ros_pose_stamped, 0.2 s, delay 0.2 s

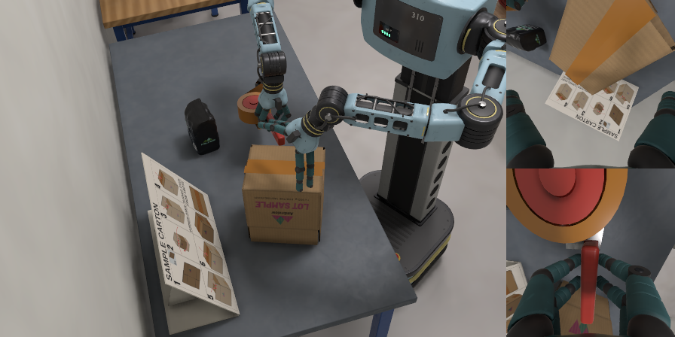R 368 -265 923, 10 2 -99, -90 42 -8, 15, tips 18 -16 131, 19 15 130, -19 13 130, -19 -18 130. L 570 -28 1119, 32 -43 -85, 26 90 -36, 112, tips 18 94 113, 19 -95 113, -19 -94 113, -19 95 113. Base. Camera 1220 618 2192, -41 -49 -77, -70 71 -7
right_pose: {position: {x: 0.3677, y: -0.2648, z: 0.9230}, orientation: {x: -0.540, y: 0.840, z: -0.018, w: 0.050}}
right_gripper: {position: 0.0153}
right_thumb: {thumb_x: 0.0184, thumb_y: -0.0165, thumb_z: 0.1305}
right_index: {index_x: 0.0186, index_y: 0.0150, index_z: 0.1302}
right_middle: {middle_x: -0.0186, middle_y: 0.0130, middle_z: 0.1296}
right_ring: {ring_x: -0.0186, ring_y: -0.0183, ring_z: 0.1301}
left_pose: {position: {x: 0.5703, y: -0.0285, z: 1.1190}, orientation: {x: 0.095, y: 0.956, z: -0.205, w: 0.185}}
left_gripper: {position: 0.1117}
left_thumb: {thumb_x: 0.0185, thumb_y: 0.0943, thumb_z: 0.1130}
left_index: {index_x: 0.0186, index_y: -0.0946, index_z: 0.1127}
left_middle: {middle_x: -0.0186, middle_y: -0.0941, middle_z: 0.1130}
left_ring: {ring_x: -0.0186, ring_y: 0.0946, ring_z: 0.1127}
base: {forward: 0.0000, left: 0.0000, turn_left: 0.000}

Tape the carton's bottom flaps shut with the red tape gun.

right_pose: {position: {x: 0.3484, y: -0.2911, z: 0.8657}, orientation: {x: -0.544, y: 0.839, z: -0.005, w: -0.001}}
right_gripper: {position: 0.0001}
right_thumb: {thumb_x: 0.0184, thumb_y: 0.0055, thumb_z: 0.1205}
right_index: {index_x: 0.0196, index_y: -0.0235, index_z: 0.1032}
right_middle: {middle_x: -0.0176, middle_y: -0.0200, middle_z: 0.1088}
right_ring: {ring_x: -0.0176, ring_y: 0.0207, ring_z: 0.1050}
left_pose: {position: {x: 0.5624, y: -0.0384, z: 1.1102}, orientation: {x: 0.247, y: 0.932, z: -0.166, w: 0.209}}
left_thumb: {thumb_x: 0.0185, thumb_y: 0.0940, thumb_z: 0.1125}
left_index: {index_x: 0.0186, index_y: -0.0941, index_z: 0.1127}
left_middle: {middle_x: -0.0186, middle_y: -0.0940, middle_z: 0.1126}
left_ring: {ring_x: -0.0186, ring_y: 0.0952, ring_z: 0.1126}
base: {forward: 0.0001, left: 0.0001, turn_left: 0.000}
